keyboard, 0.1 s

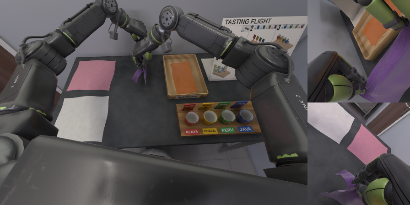R -46 389 414, 0 100 6, -100 0 0, 0, tips 14 55 118, 21 58 126, 3 57 125, -13 53 122, -28 54 109. L -73 391 586, -1 94 34, -100 0 -5, 0, tips 14 -44 125, 24 -49 125, 4 -50 127, -13 -47 121, -28 -49 109. Base. Head 10 60. Camera 538, 0 87 50, 100 0 0

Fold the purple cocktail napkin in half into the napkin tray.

R> d6 s3 L> d7 s3 i1
